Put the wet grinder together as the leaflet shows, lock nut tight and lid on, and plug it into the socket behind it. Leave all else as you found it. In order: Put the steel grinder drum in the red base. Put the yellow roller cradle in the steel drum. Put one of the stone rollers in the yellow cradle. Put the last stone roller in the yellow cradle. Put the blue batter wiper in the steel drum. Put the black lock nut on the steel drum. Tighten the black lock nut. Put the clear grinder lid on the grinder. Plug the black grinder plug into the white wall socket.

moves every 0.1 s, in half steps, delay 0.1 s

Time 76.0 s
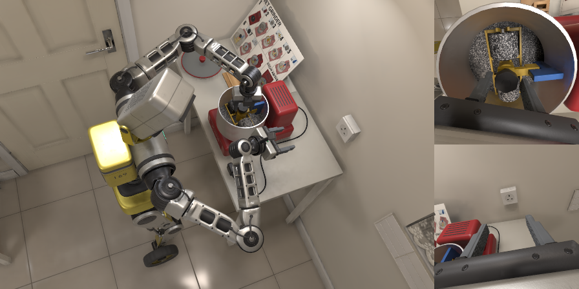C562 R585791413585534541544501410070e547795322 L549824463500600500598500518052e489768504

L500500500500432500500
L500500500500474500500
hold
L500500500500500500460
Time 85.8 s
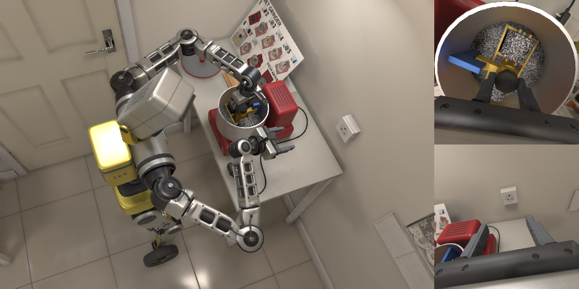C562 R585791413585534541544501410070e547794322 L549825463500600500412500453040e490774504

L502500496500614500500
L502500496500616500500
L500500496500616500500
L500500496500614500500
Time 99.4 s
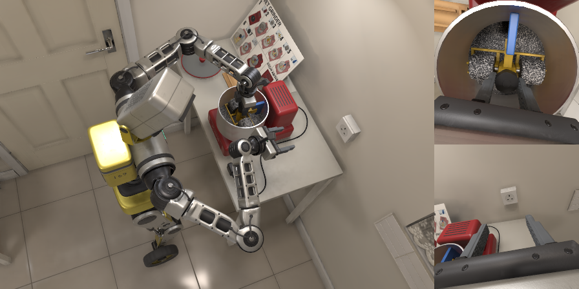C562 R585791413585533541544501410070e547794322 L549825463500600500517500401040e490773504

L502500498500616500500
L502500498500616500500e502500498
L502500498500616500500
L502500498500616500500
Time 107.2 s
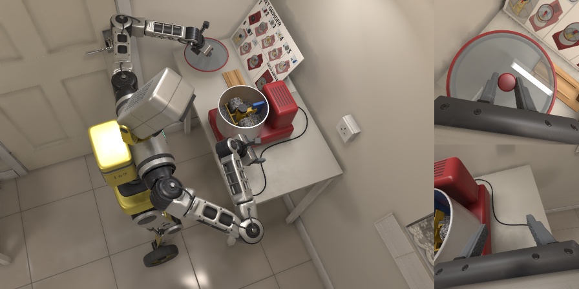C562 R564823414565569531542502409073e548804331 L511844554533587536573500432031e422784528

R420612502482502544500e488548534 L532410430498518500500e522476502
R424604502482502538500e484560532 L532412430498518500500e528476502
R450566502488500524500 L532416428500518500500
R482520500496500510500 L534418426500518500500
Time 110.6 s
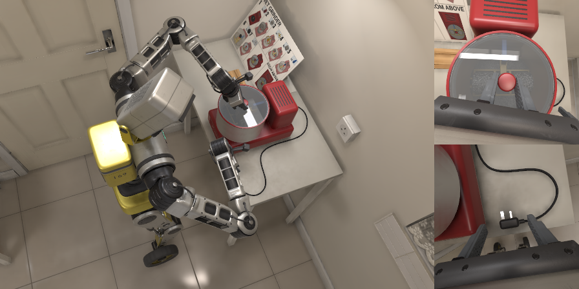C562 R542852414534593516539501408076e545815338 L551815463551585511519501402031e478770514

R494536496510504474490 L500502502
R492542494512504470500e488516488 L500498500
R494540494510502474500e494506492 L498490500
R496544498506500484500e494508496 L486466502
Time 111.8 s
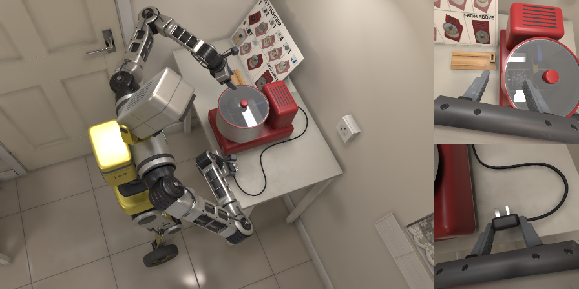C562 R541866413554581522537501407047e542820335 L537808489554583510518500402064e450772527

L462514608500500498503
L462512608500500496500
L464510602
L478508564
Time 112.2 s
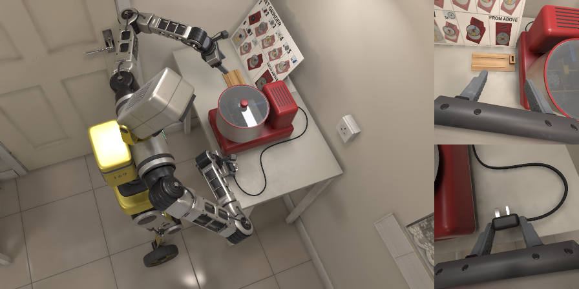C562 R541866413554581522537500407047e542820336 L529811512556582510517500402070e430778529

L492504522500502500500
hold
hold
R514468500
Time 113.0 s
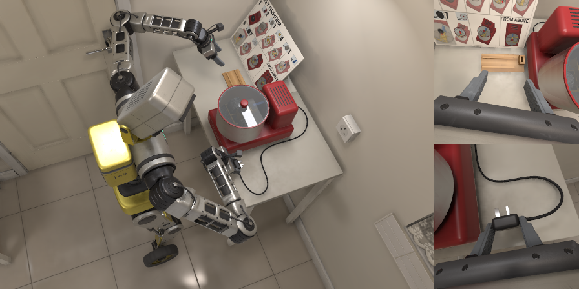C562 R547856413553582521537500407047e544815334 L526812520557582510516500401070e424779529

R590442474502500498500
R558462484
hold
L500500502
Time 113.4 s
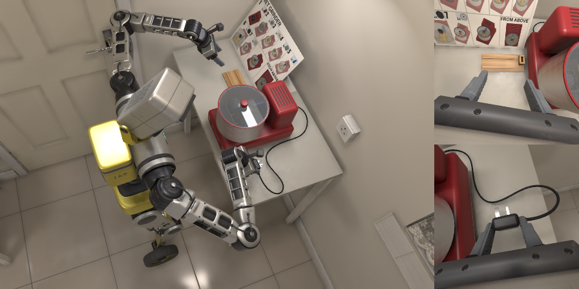C562 R564844408554581522538500407047e545805325 L526812520557582510516500401070e424779529

hold
hold
hold
B501500500
B509500500
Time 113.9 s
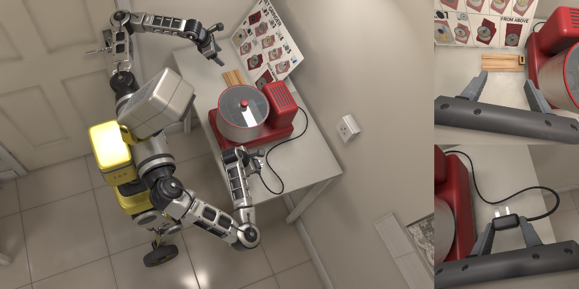C562 R564844409554581522537500407047e545805325 L526812520557582510516500401070e424779529

B523500500
R504502500 B539500500
B551500500
B556500500
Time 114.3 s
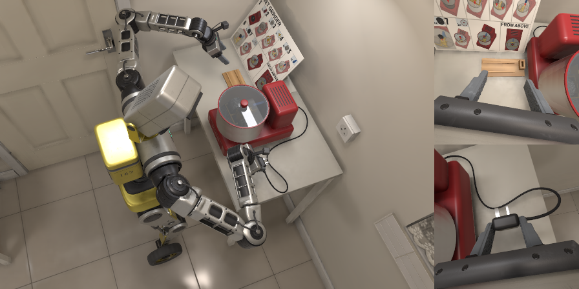C562 R571844412554581522537500407047e553805329 L533812524557582510516500401070e432779532

B554500500
B546500500
B533500500
B516500500
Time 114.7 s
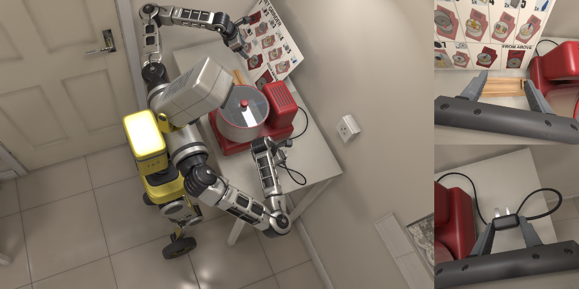C562 R593844421554581522537500407047e574805338 L555812533557582510516500401070e453779541

hold
hold
hold
hold
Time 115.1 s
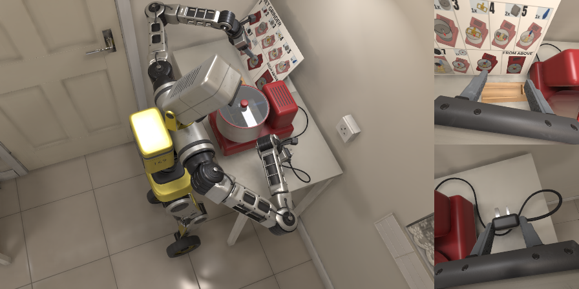C562 R596844423554581522537500407047e577805339 L558812534557582510516500401070e457779543

hold
hold
R542478512518500506500
R582456526538500512500
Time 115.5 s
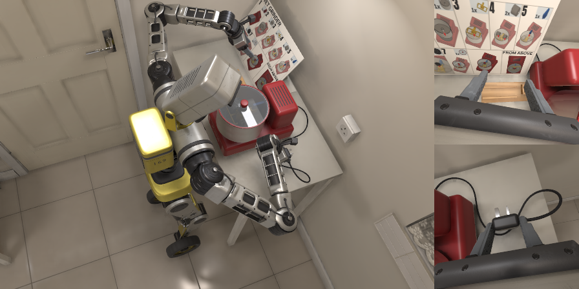C562 R596844423554581522537500407047e577805339 L558812534557582510516500401070e457779543

R596448528546500516500
R584454524548500518500
R572460520548500518500
R562466516550502516500
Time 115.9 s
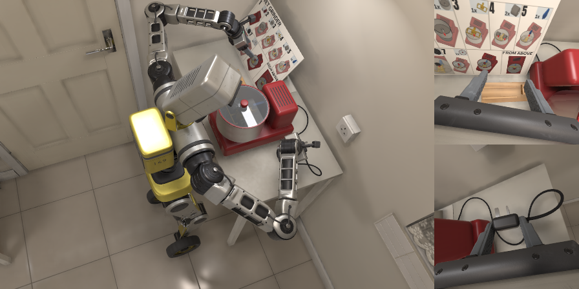C562 R613835428545577545535531412047e575802333 L558812534557582510516500401070e457779543

R552472516552504514500
R548476514554506512500
R544478512554506512500e486510484
R540480510554504514500e488514490
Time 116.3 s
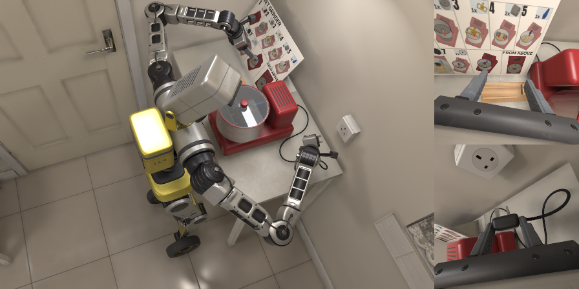C562 R625829432538560570528565429047e572804329 L558812534557582510516500401070e457779543

R534482508554502518500e488528500
R530486508554500518500
R528488508552498520500
R524490508552494520500
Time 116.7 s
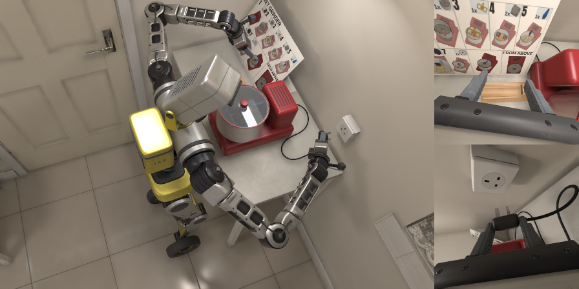C562 R633825434533534588517590460047e569810329 L558812534557582510516500401070e457779543

R522490508552490522500
R522490506548490520500
R514492504530494512500
R504496502512498504500
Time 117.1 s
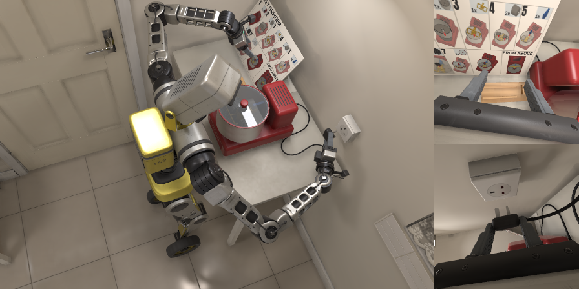C562 R638824435525504597502600495047e566825339 L558812534557582510516500401070e457779543

hold
hold
hold
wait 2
R498498500
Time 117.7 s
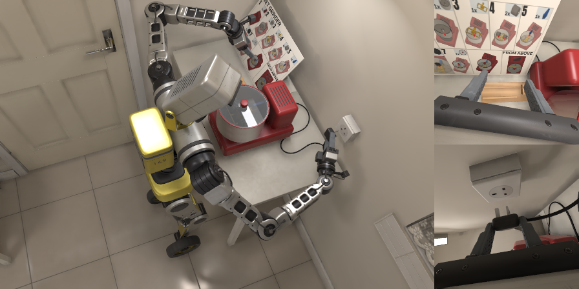C562 R638823435524500597500600500047e566827341 L558812534557582510516500401070e457779543

hold
R498500500
hold
hold
R512500504500502500500
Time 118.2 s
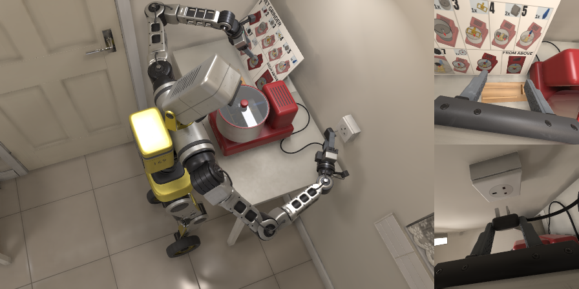C562 R638823435524500597500600500047e566827341 L558812534557582510516500401070e457779543

R524502508500504502500
R530500512500504502500
R528500510500506502500
R518500504500504500500
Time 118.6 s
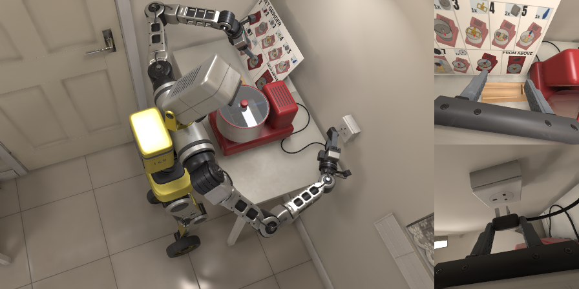C562 R642823437525500597499600500047e568826344 L558812534557582510516500401070e457779543

hold
hold
R500498500
hold
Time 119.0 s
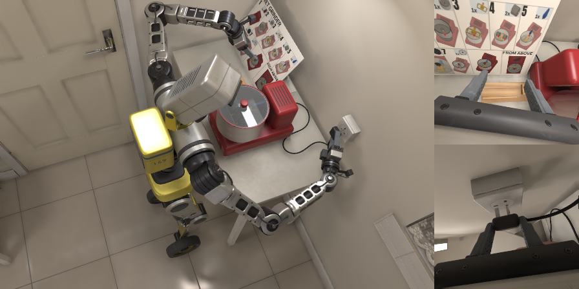C562 R644823437527500596499600500047e569826345 L558812534557582510516500401070e457779543

R504498502
R510500504
R512500506
R510500504
R510498504
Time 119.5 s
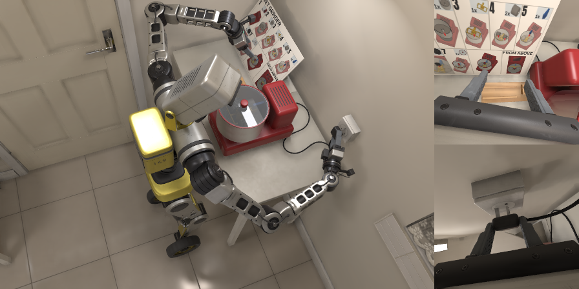C562 R646823438527500596499600500047e570825347 L558812534557582510516500401070e457779543

R512500504
R514500502
R514500502
R514500504500504500500
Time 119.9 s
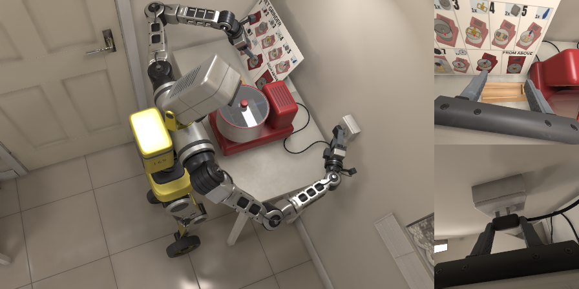C562 R648823439526500597499600500047e571825350 L558812534557582510516500401070e457779543

R516500504
R518500504
R520500506500506500500
R522500506
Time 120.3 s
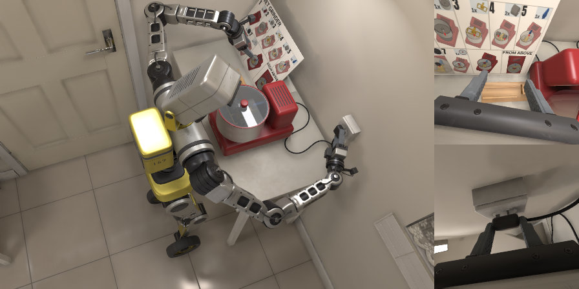C562 R649823439526500597499600500047e572824352 L558812534557582510516500401070e457779543

R522500506500508500500
R526500508
R528500508
hold
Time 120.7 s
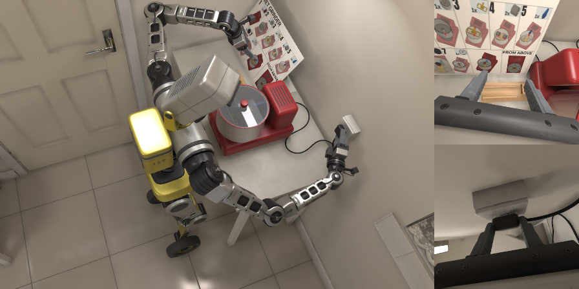C562 R650823440526500596499600500047e572824353 L557812534557582510516500401070e457779543

hold
hold
R510498504500504500500
R502498500500500500523
R500498500
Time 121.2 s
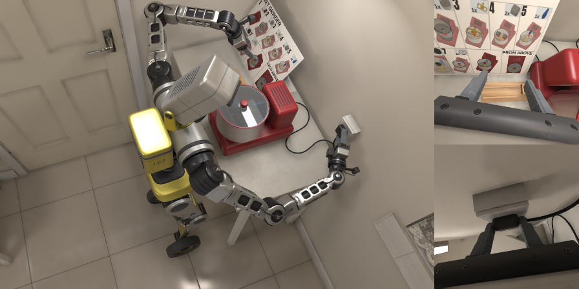C562 R651823440526500596499600500047e573823354 L557812534557582510516500401070e457779543

R500500502
hold
hold
hold
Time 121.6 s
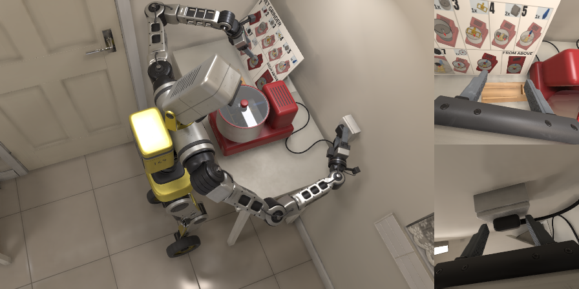C562 R651823440526500596499600500070e573823353 L558812534557582510516500401070e457779543

R496502496
R490500470
R482500440
R466498428
R450500432
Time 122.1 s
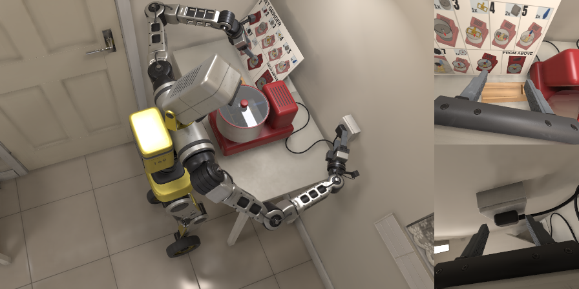C562 R650823436526500596499600500070e570824347 L558812535557582510516500401070e457779543

R434500438
R422500442
R414498442
R418498446
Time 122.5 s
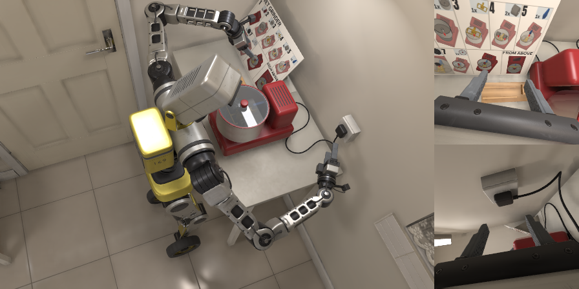C562 R638823422527500596499600500070e560825329 L558812534557582510516500401070e457779543

R448500468
R482500490
R500500500
hold
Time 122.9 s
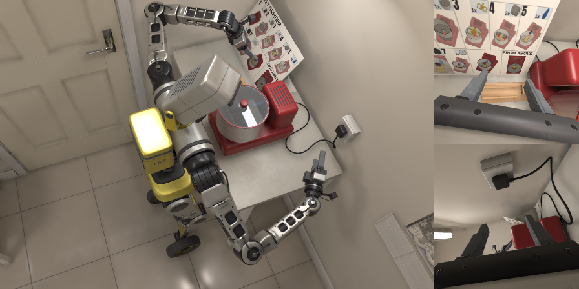C562 R625823413527500596499600500070e551824319 L558812534557582510516500401070e457779543

hold
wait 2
R502500498
hold
R500500500
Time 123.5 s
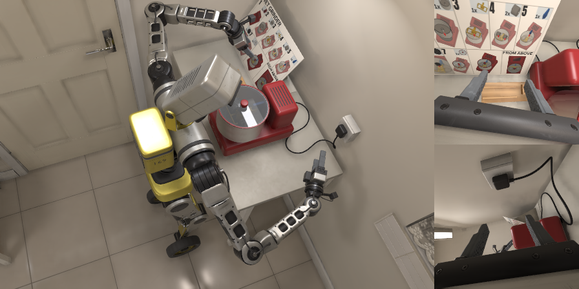C562 R625823412527500596499600500070e551824319 L558812534557582510516500401070e457779543

hold
hold
hold
hold
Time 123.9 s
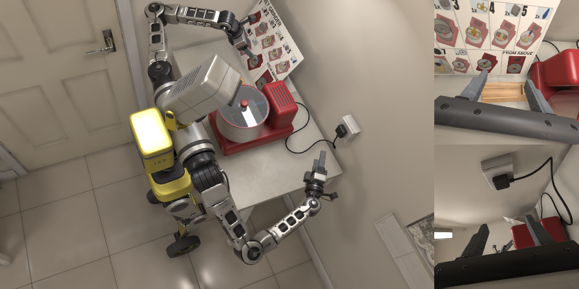C562 R625823412527500596499600500070e551824319 L558812534557582510516500401070e457779543

hold
hold
hold
hold
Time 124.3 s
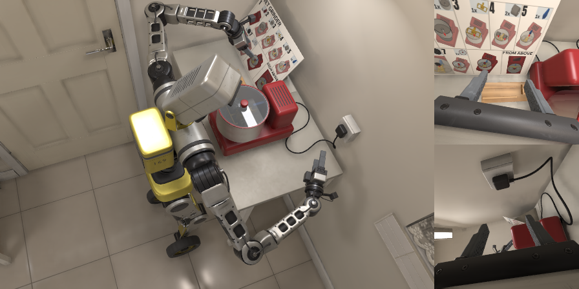C562 R625823412527500596499600500070e551824319 L558812534557582510516500401070e457779543

done
